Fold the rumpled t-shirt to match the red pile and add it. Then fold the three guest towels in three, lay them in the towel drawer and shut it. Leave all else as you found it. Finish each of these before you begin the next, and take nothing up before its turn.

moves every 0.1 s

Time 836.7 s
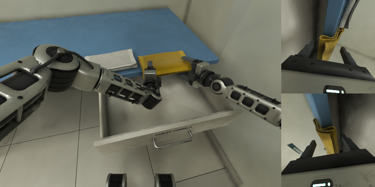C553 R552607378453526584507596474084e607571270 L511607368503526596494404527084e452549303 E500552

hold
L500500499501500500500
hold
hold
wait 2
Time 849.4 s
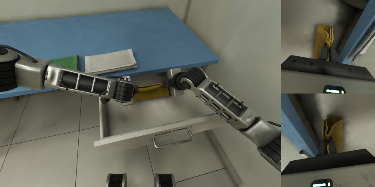C553 R527619355471577557518563424008e591585270 L486619345499577564482437576007e422547300 E500552

R503512487497500499500 L503512488497500499500
R503512487497500499500 L502512488497500500500
R503511488497500499500 L503511487497500500500
R503512488497500499500 L503511487497500499500
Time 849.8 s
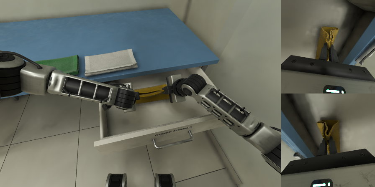C553 R529624350473580554519559422008e592586267 L488624339499580561481440578007e423550299 E500552

R503512488497500499500 L502512488497500499500
R503511488497500500500 L502512489496500499500
R502511489496500500500 L503511490496500499500
R502510491496500499500 L502510490496500499500
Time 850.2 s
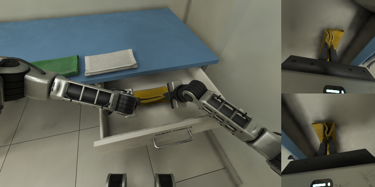C553 R530629345473582550520556419008e594587264 L489629335501582557480445581007e423553299 E500552

R502511491496500499500 L502510490496500500500
R502511490496500499500 L502511490497500500500
R502511490497500499500 L502511490497500499500e504503500
R502510490497500499500 L502511490496500499500e502504499
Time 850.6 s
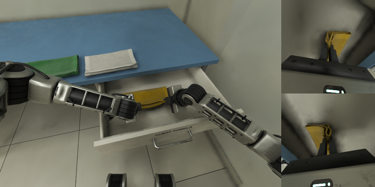C553 R531634340474585546521551416008e594587262 L490634330501585553480449583007e425555298 E500552

R502510491497500499500 L502509492496500499500e500505498
R502506495 L501506494e501503499
R501502499499500500500
hold
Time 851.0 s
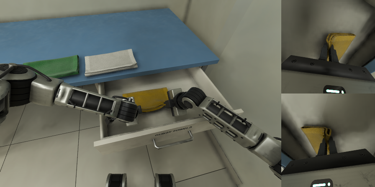C553 R532637338475587543521549415008e595588261 L491637328502587550479451585008e425557298 E500552

hold
R501500497497500499500 L500500497496500499500
R502499494494500498500 L501499495494500499500
R502498494493500498500 L501499494493500499500
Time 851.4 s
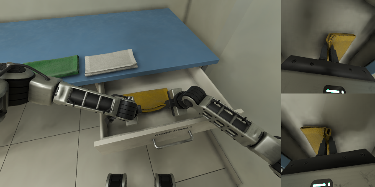C553 R532637337476589540522545413008e595587262 L491636327503588546479455587007e424556298 E500552

R501498495493500499500 L501499494493500499505
R500499496493500499500 L501499496494500499500
R501499497494500499507 L501499497494500498506
R501499497495500499500 L501499498494500498500
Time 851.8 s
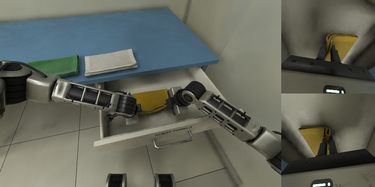C553 R533636335478592531522536409008e594586265 L491636324505592538478464591016e423555298 E500552

R501499497495500498516 L501499498495500499508
R500499498495500498500 L500499498495500499500
R500499497495500499500 L500498497495500499500
R501498495493500499500 L501498495494500499500
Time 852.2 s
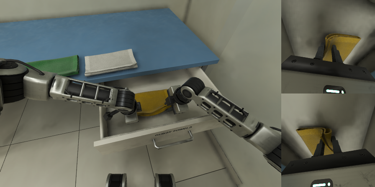C553 R533635333480595524523528407024e593585267 L491635323507595530477472593024e422554298 E500552

R501498494492500498500 L502498494492500499500
R501498494492500498497 L501498494492500498500
R502498493492500498509 L501497493492500498500
R502497492492500498500 L502497492492500498500
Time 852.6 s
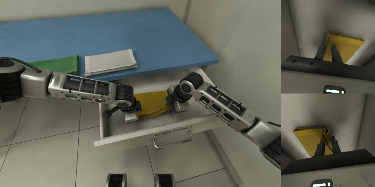C553 R534635331483598512524516404023e591584270 L492634320510598519477484596024e421553298 E500552

R502497492491500498500 L502497493491500498500
R501498492491500498500 L502498493491500498500
R501496494493500498500 L501496493493500499500e499496501
R501489498 L500489497e498491502
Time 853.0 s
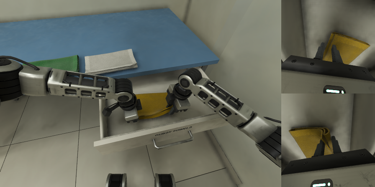C553 R534633327486599500524503403024e589583273 L493633317513599506476497597024e421552298 E500552

R500482501501500501500 L500482501501500500500e497488503
R500478503503500501500 L500479503503500500500
R498477504504500501512 L498478504504500501512
R491474508505500502500 L492474508505500500500
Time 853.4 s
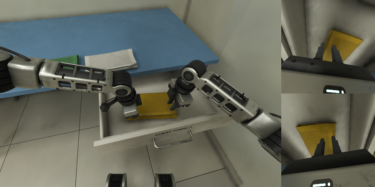C553 R534624328485599503524507403028e591581275 L493624318512599510476493597026e419546299 E500552

R485472510506500503520 L485472511507500500522
R482471512506500504500 L482471512508500500500
R482471512506500504512 L482471512508501500512
R482470512507500504500 L482471512507501499500
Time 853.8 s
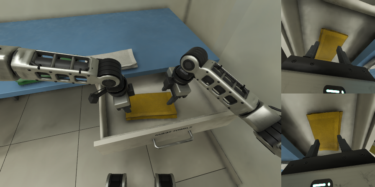C553 R527611333479597512523517404059e588579279 L485611323512597521477482596059e410539296 E500552

R483472511507499504500 L483473511507500499500
R490483507 L490483507
hold
hold
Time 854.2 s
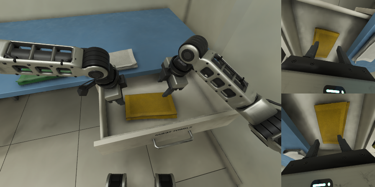C553 R522603336476595518523524406059e586578282 L480603326513595527477476594059e405535294 E500552

R500501500
hold
hold
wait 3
R488491509502500501509 L488492509502500500509
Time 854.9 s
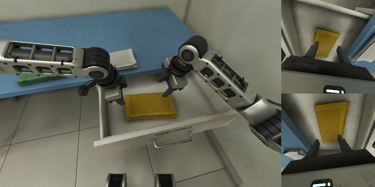C553 R521603337476595518523524406059e586578282 L480603326513595527477476594064e405535294 E500552

R476483518503500502517 L476483518503501500517e481488488
R471480522503500502500 L471480521503501499500e478484485
R472480522502500502509 L472481521503500499509
R473480521502500502500 L473481522503500499500
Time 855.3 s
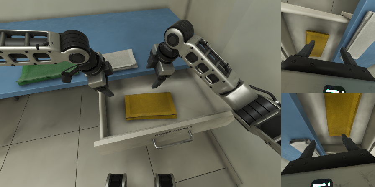C553 R509594346472594522523528407085e575574291 L467594336514594532477472593085e397530288 E500552

R472482521503499502506 L473482522504500499506
R473491523503499502500 L474490523504500499500
R475500525503498502506 L475499524503499500506
R476503527503498502500 L476504524503499500500
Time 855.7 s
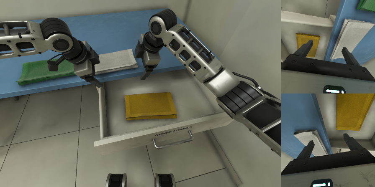C553 R497591356469592524524532408097e564568297 L456591346515592537477467591097e391529282 E500552

R476503527503498502507 L475504524504499499506
R475504526504498503500 L475504524504499499500
R477504524 L477504522503499500500
R486502515502499501500 L487502513
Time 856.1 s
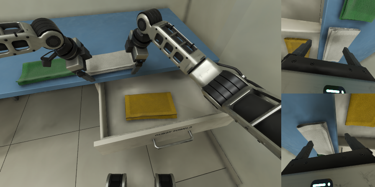C553 R486593367466590527525536410104e553563300 L445593355515590541475463590103e389530280 E500552

L496500504
hold
R501501500
hold
